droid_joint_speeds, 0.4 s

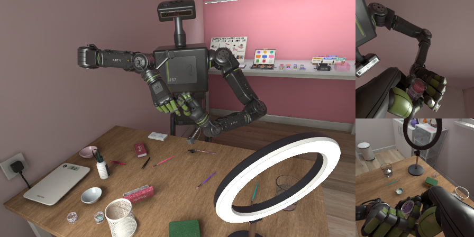R joints 111 34 -100 107 94 -53 73, 452 10 282, -28 40 -87, 95 25 -19, 19, tips 14 22 124, 15 69 125, 6 43 70, -10 41 64, -21 39 57. L joints 35 30 -56 98 22 55 -64, 457 13 333, 62 -30 73, 71 61 -36, 0, tips 21 -33 122, 18 -48 122, 6 -45 59, -10 -43 56, -22 -42 51. Torso joints 374. Base. Camera 1202 111 621, -89 -12 -45, -10 99 -8

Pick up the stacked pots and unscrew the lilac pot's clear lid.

[-0.12, -0.02, 0.14, -0.26, 0.41, -0.15, -0.57, 0.69, 0.001, -0.005, -0.001, 0.002, -0.007, 0.001, 0.000, 0.003, 0.003, 0.000, 0.000, 0.002, 0.000, 0.000, 0.002, 0.24, -0.03, -0.14, -0.32, -0.18, 0.45, 0.31, 1.00, 0.000, 0.000, 0.000, 0.000, 0.000, 0.000, 0.000, 0.000, 0.000, 0.000, 0.000, 0.000, 0.000, 0.000, 0.000, 0.000, 0.000, 0.000, 0.000]
